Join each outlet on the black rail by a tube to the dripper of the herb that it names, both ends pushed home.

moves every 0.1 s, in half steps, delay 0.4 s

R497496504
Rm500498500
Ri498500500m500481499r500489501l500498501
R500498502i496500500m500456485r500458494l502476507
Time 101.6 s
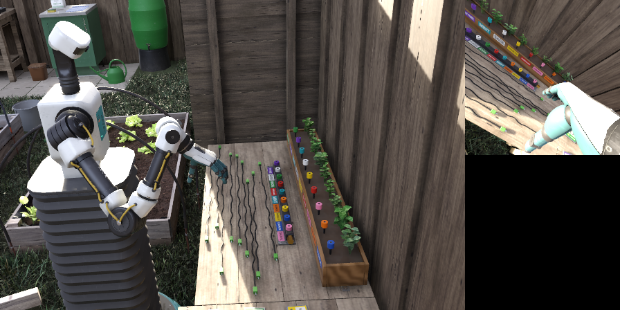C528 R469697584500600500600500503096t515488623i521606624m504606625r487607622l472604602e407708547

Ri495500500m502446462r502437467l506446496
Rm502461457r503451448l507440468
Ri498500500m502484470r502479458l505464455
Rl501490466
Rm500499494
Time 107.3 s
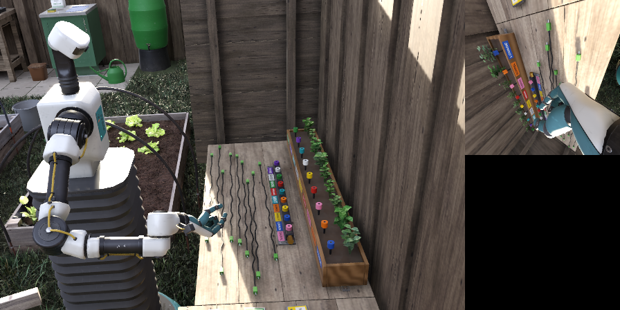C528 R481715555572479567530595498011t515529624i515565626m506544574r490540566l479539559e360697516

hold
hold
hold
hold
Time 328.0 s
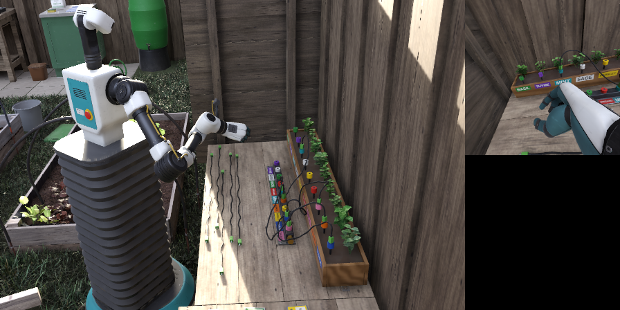C528 R502724724525565571595498469011t515529624i515565625m506544574r490540566l478539559e432706625

R482538517489480502500
R477548522487472503500
R475558523487468505500
R474564525487470505500
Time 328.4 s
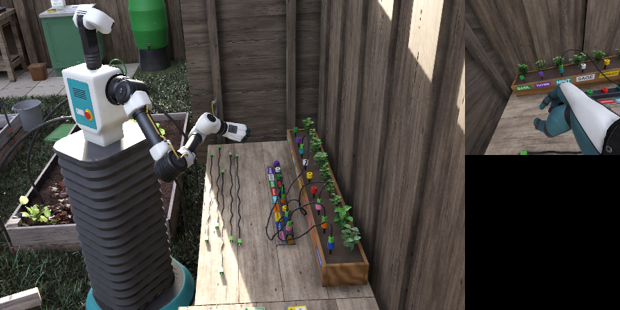C528 R501726724522567571596498473011t515529624i515565625m506544574r490540566l478539559e431706625

R480574528487476503500
R483578531491482502500
R490568527496490501500
R496546518
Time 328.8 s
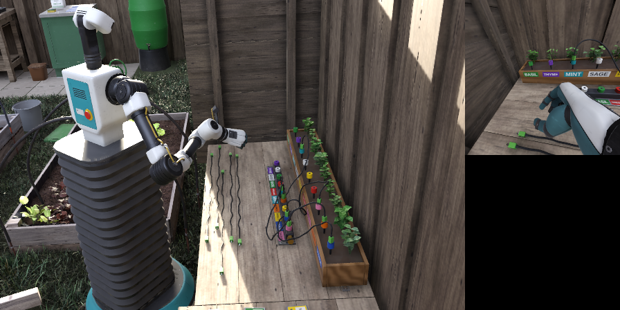C528 R495738728506574567600499493011t515529624i515565625m506544574r490540566l478539559e425713629

R498524508
R499506504
hold
hold
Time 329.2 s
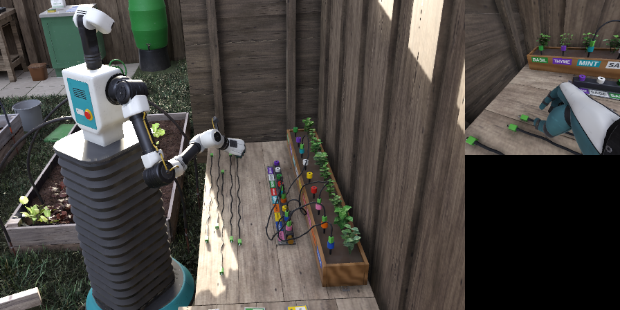C528 R493752733499576565600500501011t515529624i515565625m506544574r490540566l478539559e416722639

hold
hold
R500498502
R502500502
hold
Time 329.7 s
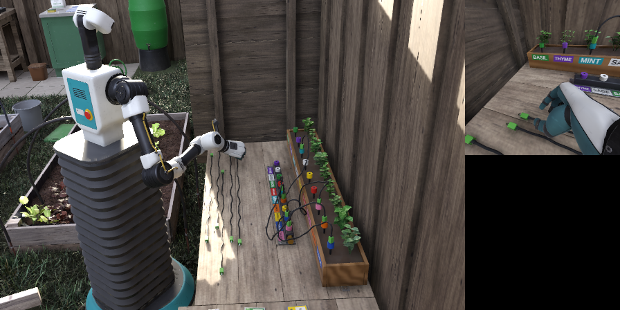C528 R493753733499576565600500501011t515529624i515565625m506544574r490540566l478539559e416723640

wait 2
R499508522
R501520545
R500530557
R500532557
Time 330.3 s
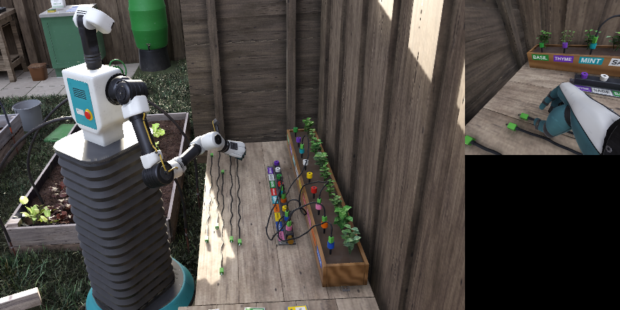C528 R493753733499576565600500501011t515529624i515565625m506544574r490540566l478539559e416723641

R504528538
R509518516
R512510502
R512504500
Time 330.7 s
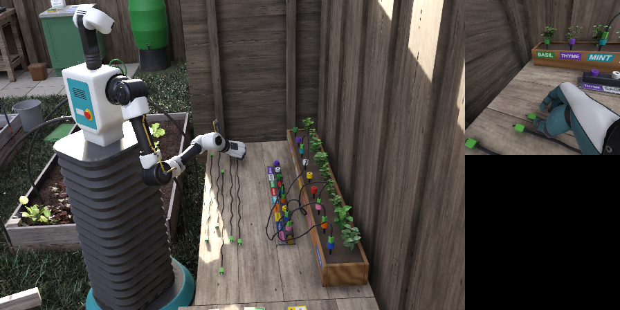C528 R494759743499576565600500501011t515529624i515565625m506544574r490540566l478539559e411729655

R508500502
hold
hold
hold
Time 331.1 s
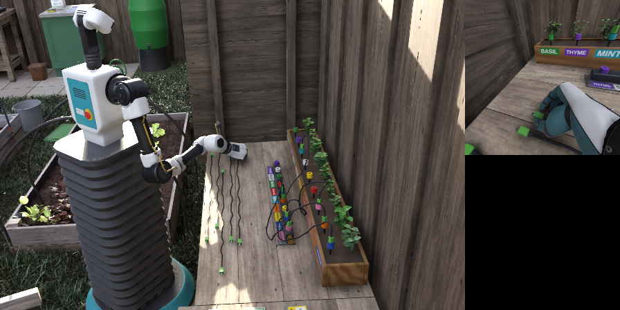C528 R496762745499576565600500501011t515529624i515565625m506544574r490540566l478539559e412730658

R498498500
R498498498
hold
hold
hold
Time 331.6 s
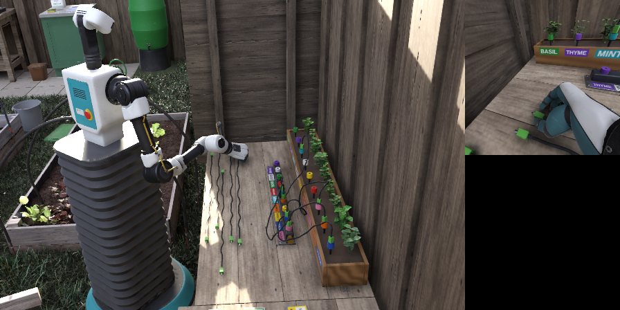C528 R496762745499576565600500501011t515529624i515565625m506544574r490540566l478539559e413730658

Rt500505500i500495500
hold
Rt500505500i501495500
Rt500505500i501495500
Ri500495500
Rt500506498i501494498
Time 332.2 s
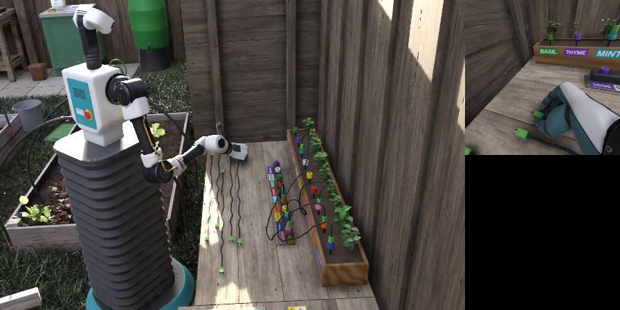C528 R496762744499576565600500501007t515531624i515562626m506544574r490540566l478539559e413730658

Rt501515494i503485493m500500497r500500498l501500498
Rt501516494i503484493r500500497
Rt500512496i501489496m500500497r500500497l501500497
Rt501511496m500500497r500500497
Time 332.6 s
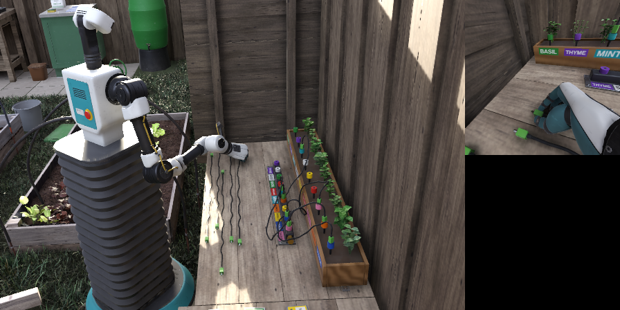C528 R496762744499576565600500501002t516534625i516559626m506544574r490540566l478539559e413730658

Rm500500497r500500497l500500498
Rm500500497r500500497l500500498
hold
Rm500500497r500501497l500501498
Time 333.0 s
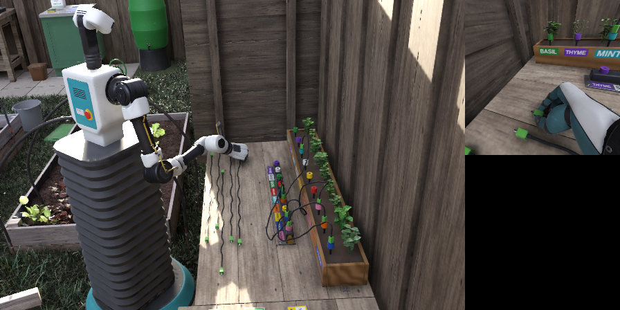C528 R496762744499576565600500501001t515535624i516558625m507544571r490540563l479539556e413730658

R498484502
R498462502m500500497l500501498
R502432500498500500500m500500497r499501498l500501498
R504406499496498499500
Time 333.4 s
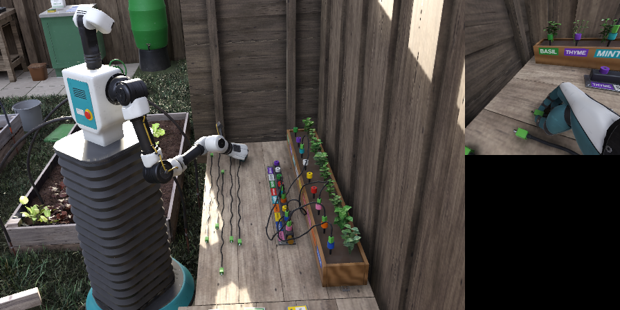C528 R496762744499576565600500501001t515535624i516558625m507544567r490540559l479540554e413730658

R515398497489492496500t502513496i502487495m500501499r500501499l500501499
R529408496478486489500r500502499
R540426494470480486500t502515495i503485494
R544440493468478485500t502511497i502489496m500500499
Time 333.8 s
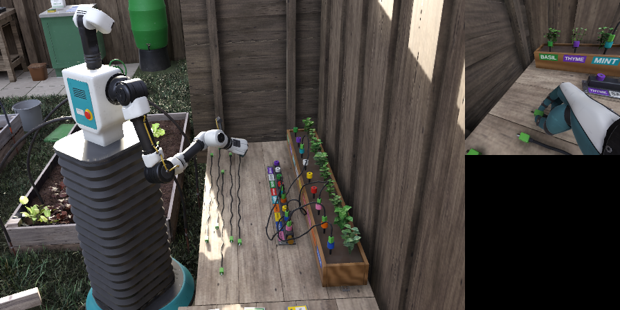C528 R497751744499577564600500501001t515535624i516558625m507544563r490541556l478541551e417728656

R545448491468478485500
R543450490468480485500
R540450492466480485500
R540452492466478485500
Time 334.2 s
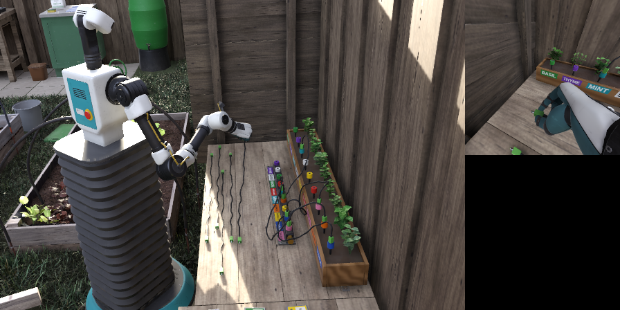C528 R504735742500587549599492514002t515535624i516558625m507545563r490543556l478542551e431723656

R542458492468478485500
R542462492468478485500
R541466490468480485500
R541468490466480485500t502513496i502488496
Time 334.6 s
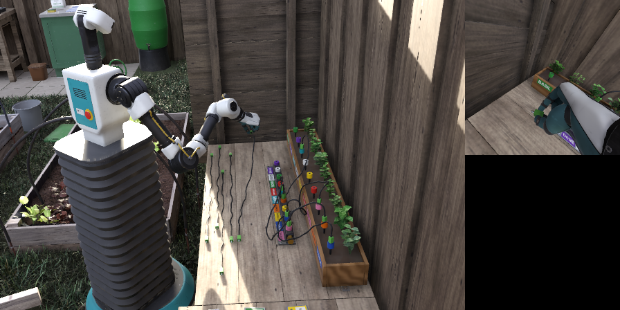C528 R513727739503596528594488531002t516535624i516558625m507545562r490543556l478542551e442718662

R541474490468480485500
R538478492468478485500t501513496
R538482492468478485500t501516495i502485494
R541484490467478483500t502518493i503482492
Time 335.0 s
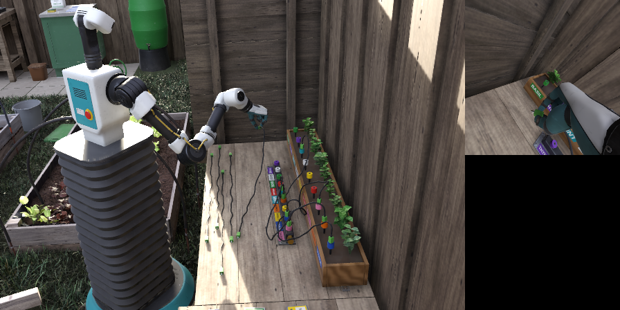C528 R523720736511599507587487548002t516535624i516558625m507545562r490543556l478542551e448714670

R539488490469478483500t501515495i502484494
R539492490468478485500t502518493i503482493
R539494490468480485500t502521492i503480491
R539494488469480483500t502519493i503481492
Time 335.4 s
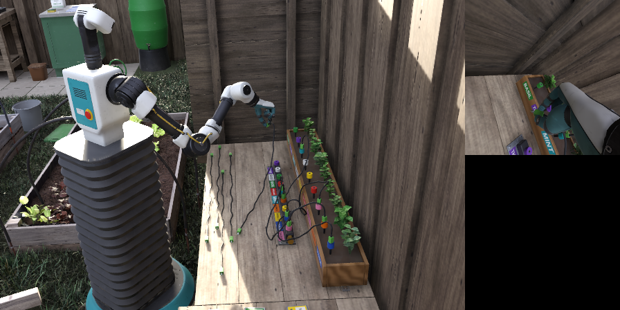C528 R532717734521597487577491563001t516535624i516558625m507545562r490543556l478542551e452711678

R550498488469480483500t502520492i503479491
R566504489470480486500t502518493i503482492
R581514492478484489500t502515495i502485494
R589526496487492493500t503517493i501482492
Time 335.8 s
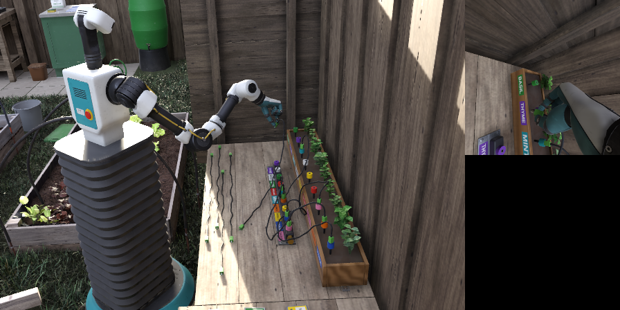C528 R541716731534589471567499575001t516535624i516558625m507545562r490543556l478542551e454708684

R580534498t503522491i504478490
R551540500t503524490i504476489
R523536499t503525489i503474487
Ri504475488
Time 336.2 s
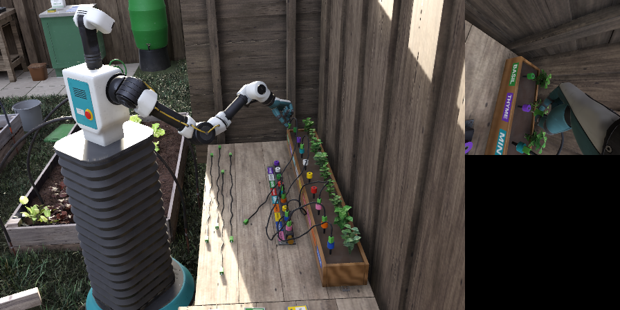C528 R560720729544581461558508581001t516536624i517558625m507545562r490543556l478542551e458702691

R496500499t503520492i504480491
Rt502511497i502488496
Rt501510497i501489496
hold
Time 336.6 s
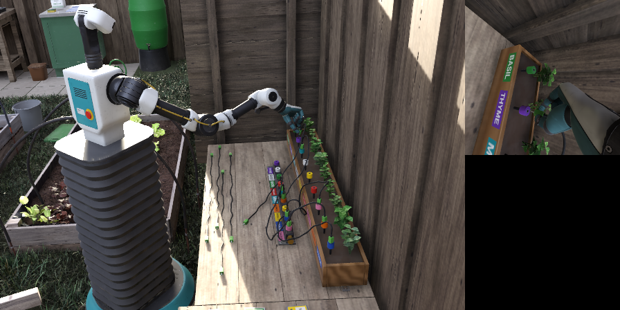C528 R565726729544581461558508581000t516536624i516558625m507545562r490543556l478542551e460698695

R498496500
hold
R496498499499498494500
R492502498495498483500
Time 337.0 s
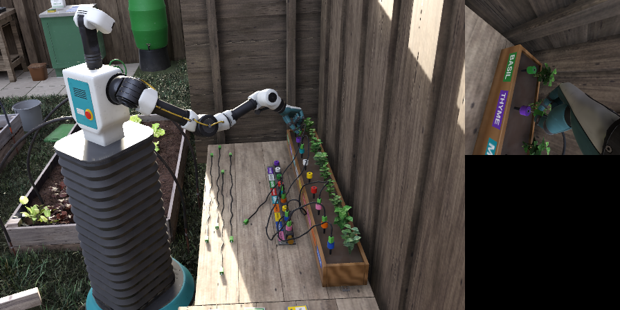C528 R565727729544581461559507581002t516535624i517558625m507545562r490543556l478542551e460698695

R492506498494498480500
R494504499
R496502499501500496500
R496506499505500497500
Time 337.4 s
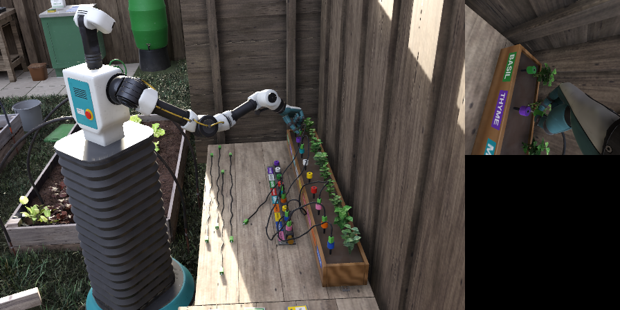C528 R565727729548578460558505581002t516535624i516558625m507545562r490543556l478542551e459700694

R494510499505496495500
R493510496506490491500
R492512498503494486500t503514495i502486495
R492516500498508481500t504517494i503483493
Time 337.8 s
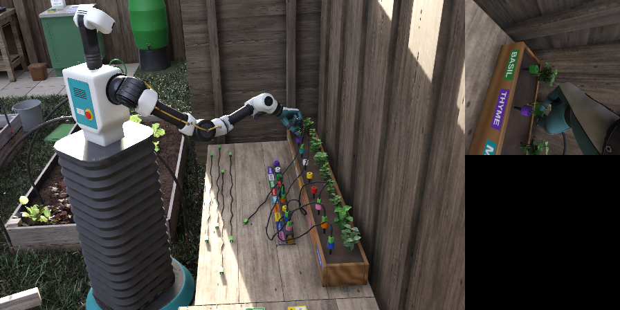C528 R565729729553575460558502581001t516535624i516558625m507545562r490543556l478542551e457703692

R491520506492516478500t504519493i503481492
R490522508489518475500t504522491i503478490
R491522506492508480500t506524490i504476489
R494520501498496489500t508525489i504474487
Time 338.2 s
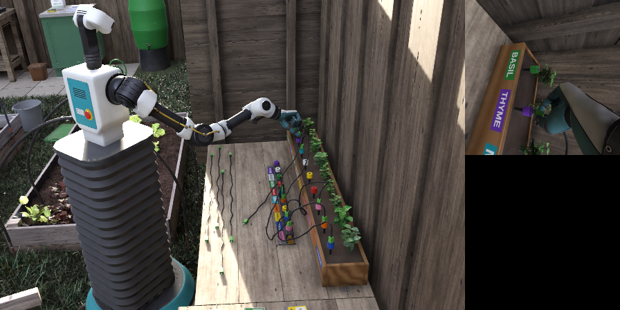C528 R564729729561570462557495582001t515535624i517558625m507545562r490543556l478542551e454707689

R495518495501490496500
R497514495t511524490
hold
Rt512524490i505475488
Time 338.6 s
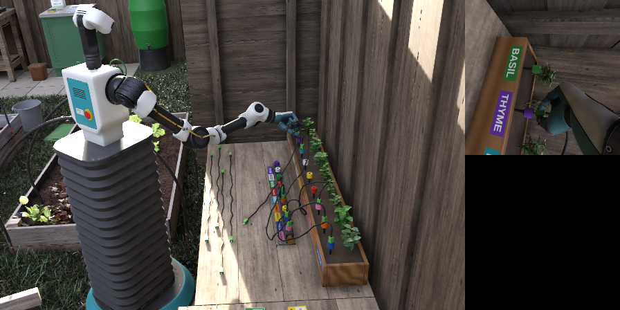C528 R563731730568559456560490579000t511537623i517558625m507545562r490543556l478542551e450711690

hold
hold
Rt513524489
hold
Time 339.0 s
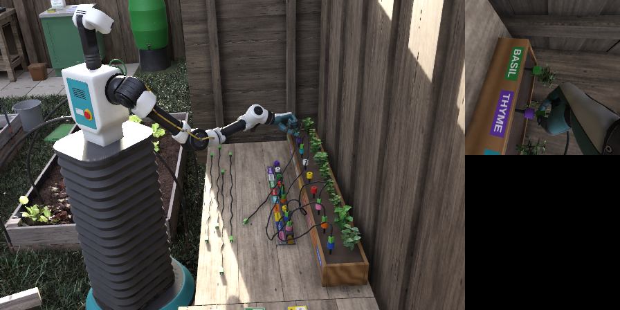C528 R563731730570558459557488581000t511537623i516558625m507545562r490543556l478542551e450711689

hold
hold
Rt514524490
hold
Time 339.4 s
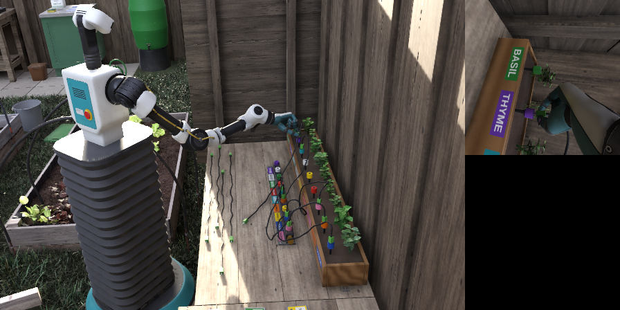C528 R563731730570558459557489581000t511537623i516558625m507545562r490543556l478542551e450711689

hold
R500508500t507513496i502487495
R502504502t499500500i500499500
R502502502t500498500i500502500
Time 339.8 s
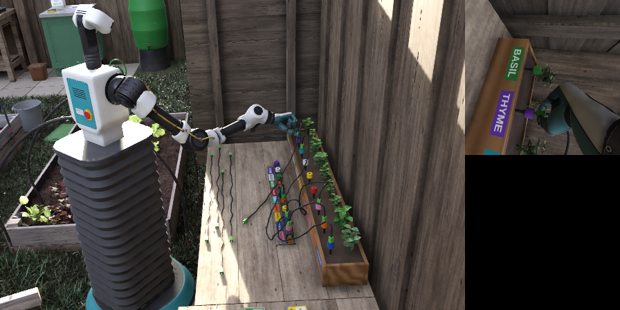C528 R563731730570558459557489581000t512537623i516558625m507545562r490543556l478542551e450711689

Rt500498500i500503500
R500492502499500504500
R500484502496500507500
R502474500496500509500t501501499
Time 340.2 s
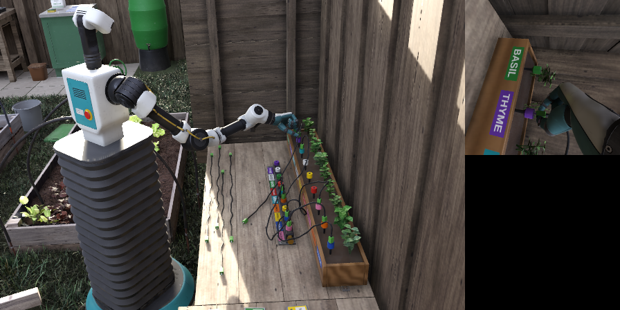C528 R564731730569559458558489581003t511534623i516559625m507545562r490543556l478542551e450711689

R504470501496500511500
R504470501496500511500
R502476500496500511500t500502499
R500486500
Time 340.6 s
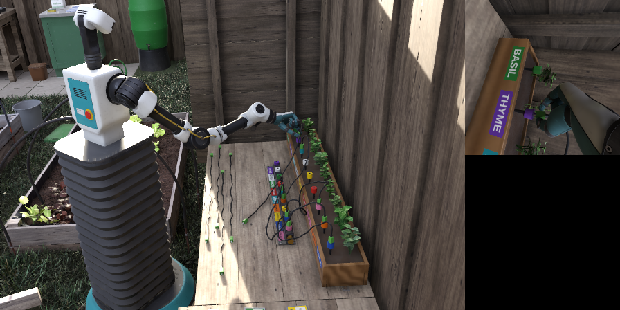C528 R564730730567561457558494581006t511532623i516561625m507545562r490543556l478542551e451709691

R498492500
Rt500500501
hold
hold
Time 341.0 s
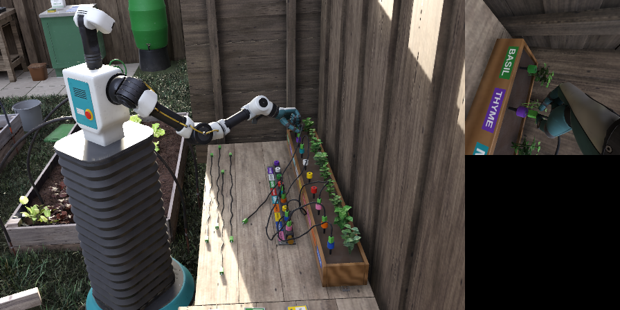C528 R565726730562564455558500581005t512533622i516561625m507545562r490543556l478542551e454706694

hold
R496496499
R495494497t500500499
hold
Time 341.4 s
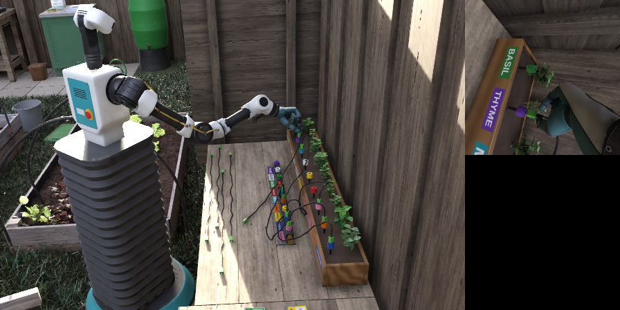C528 R565726730562564455558500581005t512533623i516561625m507545562r490543556l478542551e454706694

hold
Rt501499501i499501500m500499505r500498504l501498502
Rt502498501m500499504r500499504l500499503
Rt503498501i500501500m500499507r500498507l500498506
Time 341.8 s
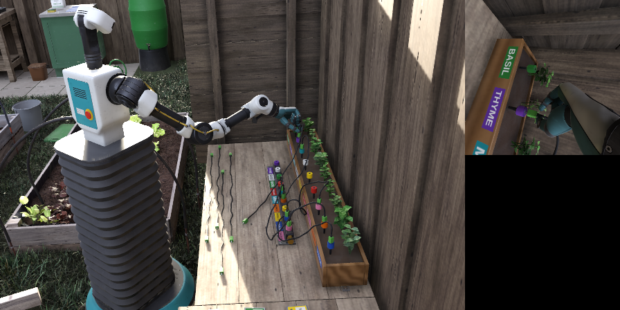C528 R565726730562564455558500581005t512533623i516561625m507545562r490543556l478542551e454706693

Rt502502501i500496500m499500509r500499507l501498507
R499496496l501499505
R500494490t501504500r500500503
R500494490t501505500i501496500m500500501
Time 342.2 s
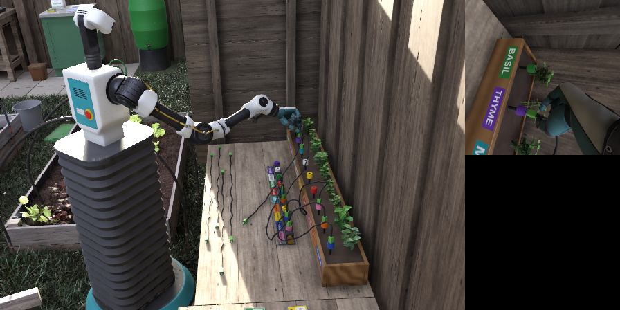C528 R565726730562564455558500581007t514531623i515562625m507543567r490541560l478540555e454706693

Ri500496500
Rt500504500i500496500
Rt500499500i500495500
R496498501t500503499i500497499
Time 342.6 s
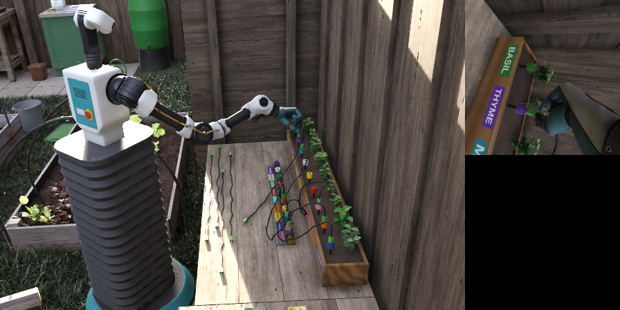C528 R566725729562564455558500581001t515535624i516558625m506544574r490540566l479539560e454706692

R491500502t501510497i502490496m500500498r500500498l500500498
R487504501t501514496i502488495m500500497r500500497
R485510501t501514496i502487495m500500497r500500497l501500497
Rt502515495i503486494m500500497r500500497
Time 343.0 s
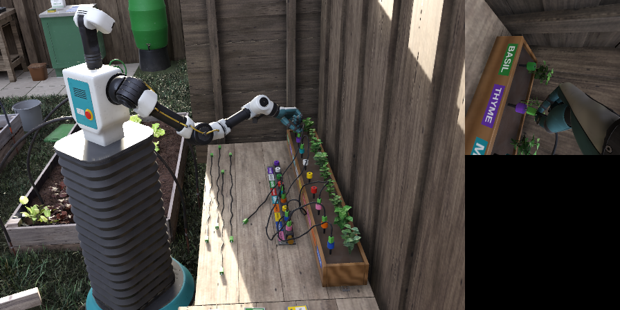C528 R565725729562564455558500581000t515536624i516554626m506543574r490540566l479539560e454706692

R494510501t502516494i503483493m500500497r500500497l501501497
Rt503517493i504481492m500500497r500500497
Rt503519492i504480491m500500497r500500497l500500498
R496508497t503518493m500500497r500501497l500500498
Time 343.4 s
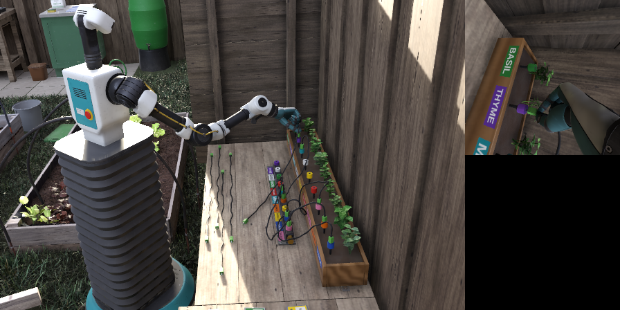C528 R564726729563564456558499581000t514539624i516555626m506544571r490540563l479539557e453707692

Rm500500497l500500498
Rm500500497r500501498l500501498
hold
Rm500501498r499501498l500501499
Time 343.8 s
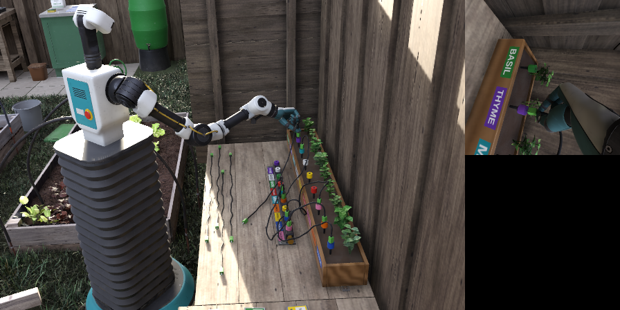C528 R564726729563564456558499581000t514541623i516554625m506544567r490541559l479540554e453707692

hold
hold
hold
hold
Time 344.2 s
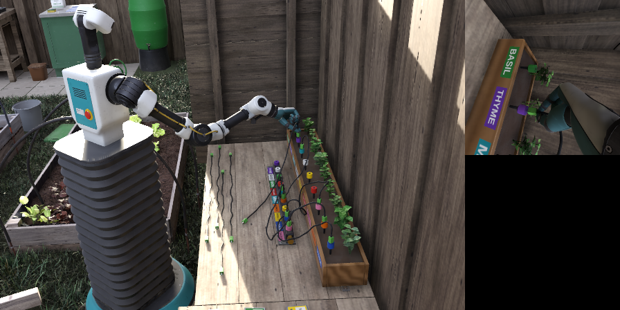C528 R564726729563564456558499581000t514541623i516554625m506544564r490542557l478541552e453707692

hold
hold
hold
hold
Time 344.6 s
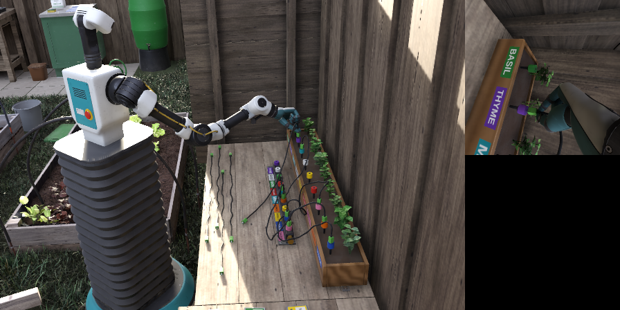C528 R564726729563564456558499581000t514541623i516554625m506545563r490542556l478541551e453707692

R497510495
R495518493
R496528491
R494538491
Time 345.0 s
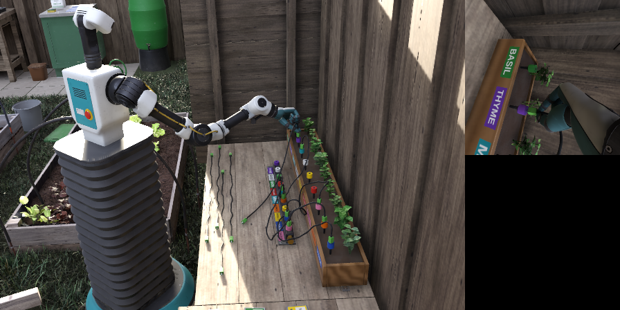C528 R564726729563564456558499581000t514541623i516554625m506545563r490542556l478541551e453707692

R494546489
R494550489
R494554489
R494554489
